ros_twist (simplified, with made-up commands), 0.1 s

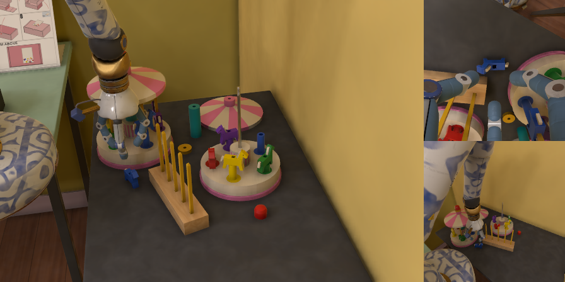R 368 101 111, 0 3 -100, 11 99 3, 43, tips 0 -29 147, 26 15 146, -25 15 147. Base. Camera 412 -911 759, 12 83 -55, 98 -18 -4

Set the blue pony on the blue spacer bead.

twist: {linear: {x: -0.008, y: 0.001, z: -0.098}, angular: {x: 0.04, y: 0.01, z: 0.03}}
gripper: {position: 0.043}
thumb: {thumb_x: 0.000, thumb_y: 0.000, thumb_z: 0.000}
index: {index_x: 0.000, index_y: 0.000, index_z: 0.000}
middle: {middle_x: 0.000, middle_y: 0.000, middle_z: 0.000}
cmd_vel: {linear: {x: 0.000, y: 0.000}, angular: {z: 0.00}}
